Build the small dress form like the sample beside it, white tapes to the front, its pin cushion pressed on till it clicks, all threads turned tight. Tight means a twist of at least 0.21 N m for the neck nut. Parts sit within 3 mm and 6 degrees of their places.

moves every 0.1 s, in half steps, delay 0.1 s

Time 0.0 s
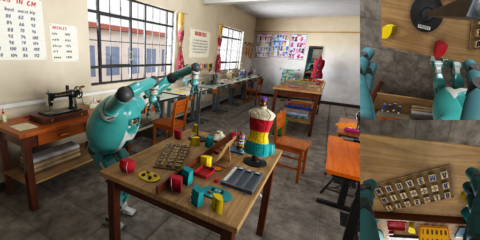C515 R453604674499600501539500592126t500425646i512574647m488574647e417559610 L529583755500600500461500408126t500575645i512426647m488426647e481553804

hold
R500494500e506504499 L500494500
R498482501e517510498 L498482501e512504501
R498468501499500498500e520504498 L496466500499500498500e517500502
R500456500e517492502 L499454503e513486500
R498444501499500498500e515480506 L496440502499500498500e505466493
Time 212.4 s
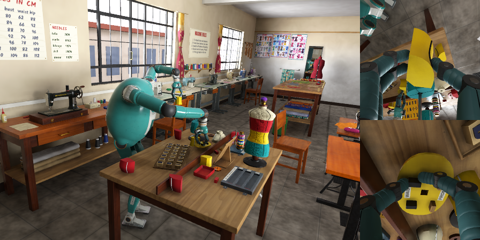C515 R542657679502599513425493566030t500476644i512505639m488541648e481585630 L496598811511598482586499551028t500523645i512479646m488476646e433541870

R500508502
hold
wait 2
R500502498
R500508500
R498510500
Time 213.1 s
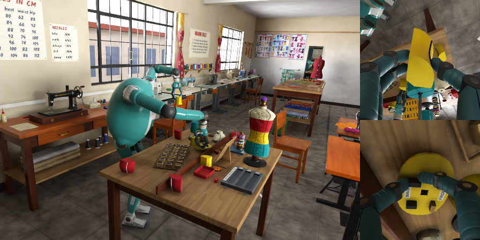C515 R543661679502599513425493566030t500476644i512505639m488541648e481587631 L496598811511598482586499551028t500523645i512479646m488476646e433541870

R498510500
R500508500
R500508500
R500510500
R498510500
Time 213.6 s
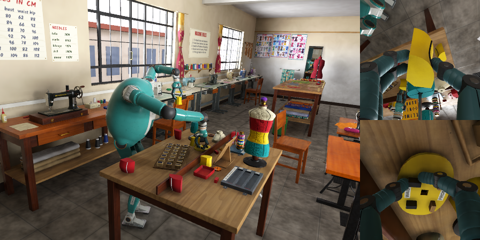C515 R542664679502599513425493566030t500476644i512505639m488541648e481588631 L496598811511598482586499551028t500523645i512479646m488476646e433541870

R498510500
R498510500
R500500500
Rt500527488m500457487
hold
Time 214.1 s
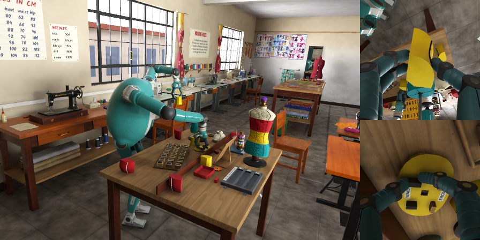C515 R542665679503599513425493566030t500476644i512505639m488541648e481589631 L496598811512598482586499551028t500523645i512479646m488476646e433541870

hold
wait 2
Rt500524489m500464491
R500500500498500500500t500511496m500481497
Rt500499500m500500501
Rt500498500i500502500m500501500
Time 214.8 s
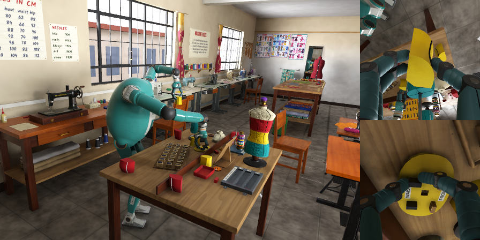C515 R542665679502599512425493566031t500476644i512505639m488542648e481589631 L496598811511598482586499551028t500523645i512479646m488476646e433541870

Rt500497500i500504500m500502500
Rt500497500i500505501m500503500
Rt500490501i500516504m500506499
Rt500488502i500523506m500505499
Rt500488501i500522505m500501498
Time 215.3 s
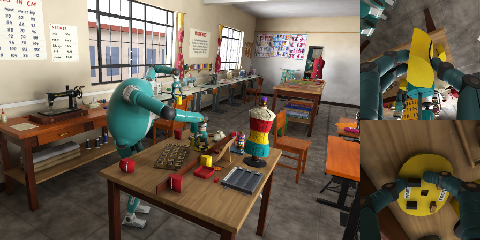C515 R542665679502599512425494566045t500469644i512515642m488547648e481589632 L496598811512598482586499551028t500523645i512479646m488476646e433541870

Rt500490501i500515503m500497499
Rt500498500i500508501m500494499
Rt500502501i500504501m500494500
Rm500493500
Rt500502500i500502500m500494500
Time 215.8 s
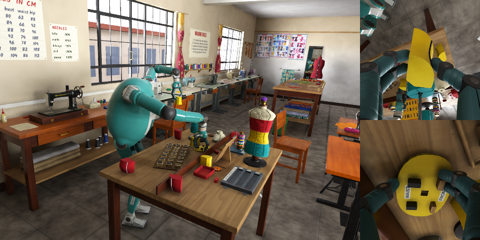C515 R542665679502599512425494566061t500461646i512535646m488543647e481589632 L496598811511598482586499551028t500523645i512479646m488476646e433541870

Rt500502500i500499500m500499500
Rt500510498i500492499m500494499
Rt500517496i500486498m500488498
R500488498i500488498
R500468496t500512498i500493499m500488499
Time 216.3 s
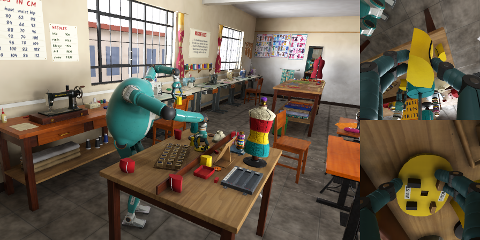C515 R542665679502599512425494566052t500466645i512526645m488542647e481589632 L496598811511598482586499551028t500523645i512479646m488476646e433541870

R499450494t500508499i500500501m500489499
R497442492t500495501i500508501m500497500
R490460501498502496500t500492501i500509501m500501500
R481492512495504491500t500490502i500511501m500504501
R486508514495502493500t500488502i500511501m500508501
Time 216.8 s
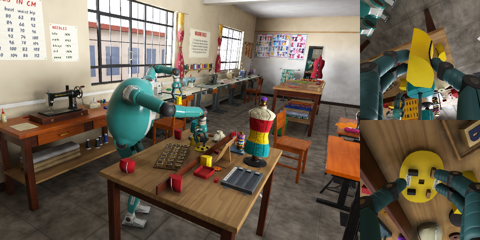C515 R541654679505599511426496567044t500470644i512530646m488531646e480583628 L496598811511598481586499551028t500523645i512479646m488476646e433541870

R495504505t500490501i500509501m500508501
hold
hold
R504512498
R506524497500498498500
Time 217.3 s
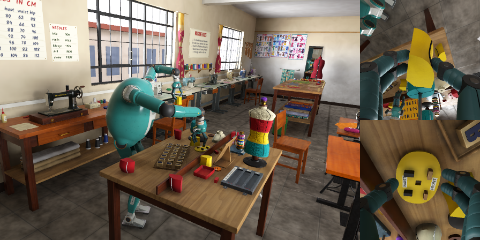C515 R539655680507599509426499567064t500459645i512540647m488540647e479583627 L496598811511598482586499551028t500523645i512479646m488476646e433541870

R506532499
R506530501502498500500
R504528504
R502524504
R502514500
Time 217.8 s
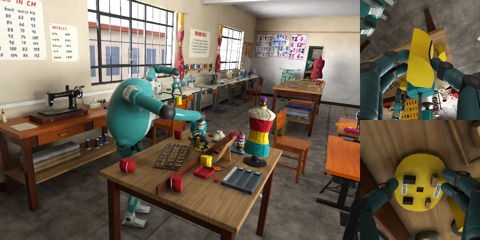C515 R541663680508599510425499566064t500459645i512540647m488540647e479588629 L496598811511598482586499551028t500523645i512479646m488476646e433541870

hold
R500500500
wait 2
R500504502500498498500
R498508502502498496500
R498508502
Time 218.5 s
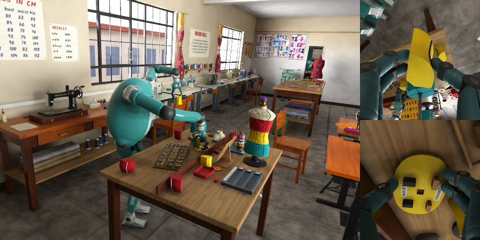C515 R541664680508599510425499566064t500459645i512540647m488540647e479589629 L496598811512598482586499551028t500523645i512479646m488476646e433541870

Rt500504500i500496500m500496500
Rt500505500i500495500m500495500
R500504500t500505500m500495500
Rt500505500i500495500m500495500
Rt500500501m500495500
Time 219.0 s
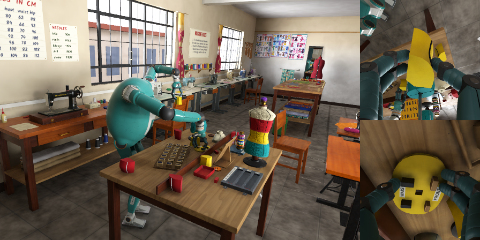C515 R541665681509599511425499566057t500463645i512538646m488536647e479589629 L496598811511598481586500551028t500523645i512479646m488476646e433541870

R500502498t500499500i500495500
Rt500507499m500495499
Rt500522495i500486498m500486497
Rt500534488i500477495m500476493
R500502500t500534487i500479494m500473491
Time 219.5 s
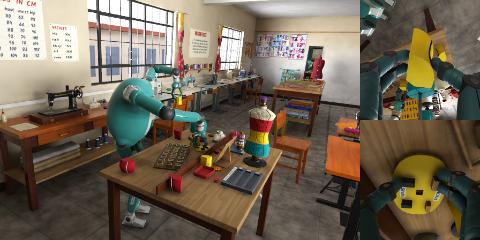C515 R541665681509599511425500566047t500467645i512529645m488533647e479589629 L496598811511598482586499551028t500523645i512479646m488476646e433541870

R500502500t500527491i500486497m500472493
Rt500516496i500499501m500474495
Rt500508499i500508503m500478497
Rt500504500i500512504m500482498
Rt500503500i500511503m500485499
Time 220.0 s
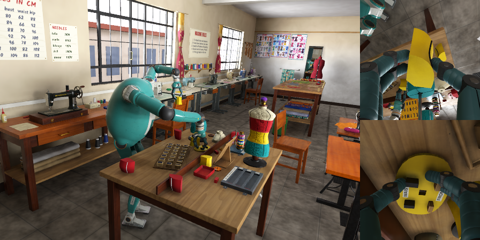C515 R541665681509599511425499566040t500471645i512517644m488537647e479589629 L496598811512598482586499551028t500523645i512479646m488476646e433541870

Rt500503500i500509502m500487499
Rt500503500i500506501m500489499
Rt500502500i500505501m500490499
Ri500504501m500491499
R502504498t500502499i500504500
R502508500t500501499m500492499
R502512500i500504500
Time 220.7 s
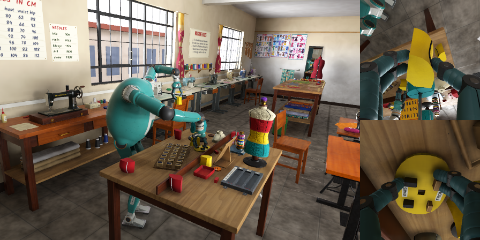C515 R541665681509599511425499566047t500468646i512527646m488536647e479589629 L496598811512598481586499551028t500523645i512479646m488476646e433541870

R502514500t500503500i500503501m500491499
Rt500508499i500498501m500486498
R502514500t500518496i500489499m500477495
R502516500t500530489i500480495m500467490
Rt500535486i500477493m500464488
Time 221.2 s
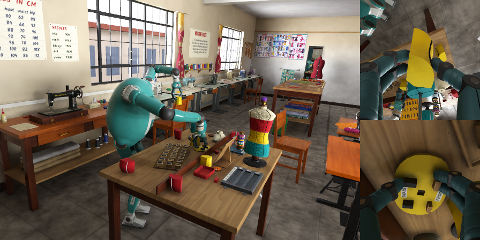C515 R541665681509599511425500566044t500469645i512524644m488535647e479589629 L496598811512598481586499551028t500523645i512479646m488476646e433541870

Ri500485495m500462487
R500516500i500494498m500460487
Ri500499501m500458487
hold
hold
R496502502
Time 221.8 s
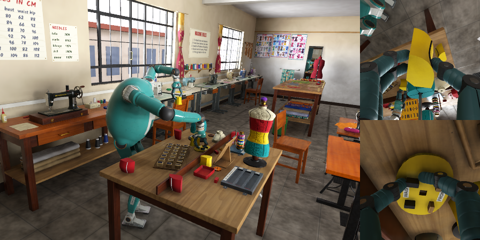C515 R542665681510599512425500566032t500473644i512506640m488538647e479590629 L496598811511598482586499551028t500523645i512479646m488476646e433541870

R496488502
R500466502
R502448502t500528488m500456485
R500452502
R500468500
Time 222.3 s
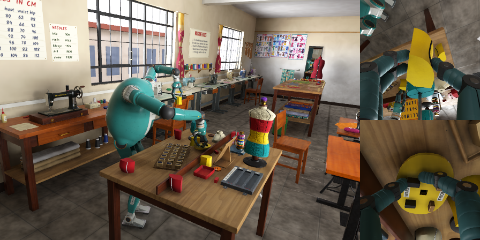C515 R541659681509599511425500566032t500474644i512506640m488539647e479587628 L496598811512598482586499551028t500523645i512479646m488476646e433541870

R500484500
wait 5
R500502500
hold
hold
hold
R502480496
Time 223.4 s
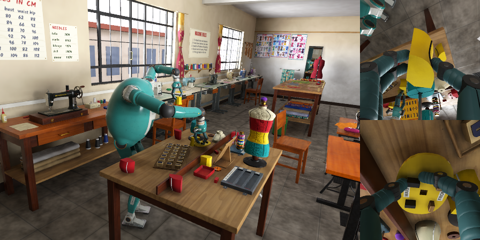C515 R541655681509599511425500566032t500474644i512506640m488539647e479584628 L496598811512598481586499551028t500523645i512479646m488476646e433541870

R505456491500498500500
R509426487500496500500
R508406483500494502500
R512388479500492502500
R511378477500492500500e499436494
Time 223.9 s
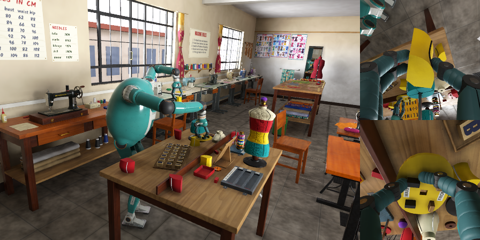C515 R543640678509599511423500564032t500474644i512506640m488539647e479577626 L496598811512598481586499551028t500523645i512479646m488476646e433541870

R510374481500494500500e500434498
R505374487500494502500t500527490e503438506
R500376498500492502500e503442512
R497376508500492500500e504442518
R490376517500492500500e507442521
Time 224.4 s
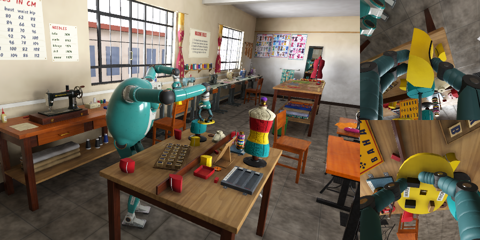C515 R545607674507599512419499558032t500474644i512506640m488539647e479561626 L496598811512598482586499551028t500523645i512479646m488476646e433541870

R483380526500492502500e507444527
R478384537500492502500e510444533
R475382545500492500500e502430536
R472392550500494500500e496422539
R468386552500494500500e489410546
